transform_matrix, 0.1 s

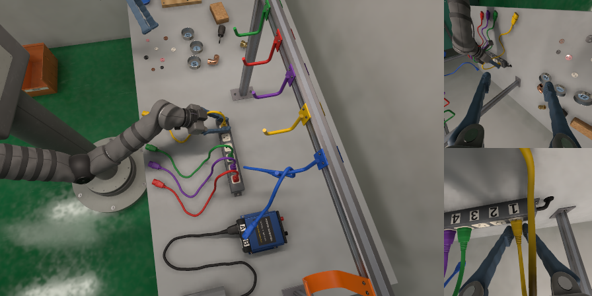R 747 -53 67, 80 11 -60, -14 99 0, 21. L 490 265 232, 44 -55 -71, 1 79 -61, 124. Camera 685 -451 910, 5 34 -94, 100 -6 3
right matrix: -0.589 -0.143 0.795 0.747 -0.086 0.990 0.115 -0.053 -0.804 -0.001 -0.595 0.067; gripper: 0.021
left matrix: -0.898 0.007 0.440 0.490 -0.265 0.789 -0.554 0.265 -0.351 -0.615 -0.706 0.232; gripper: 0.124

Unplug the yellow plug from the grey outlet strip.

right matrix: -0.569 -0.143 0.810 0.747 -0.085 0.990 0.116 -0.053 -0.818 -0.003 -0.575 0.080; gripper: 0.000
left matrix: -0.898 0.008 0.440 0.489 -0.265 0.789 -0.554 0.265 -0.352 -0.615 -0.706 0.232
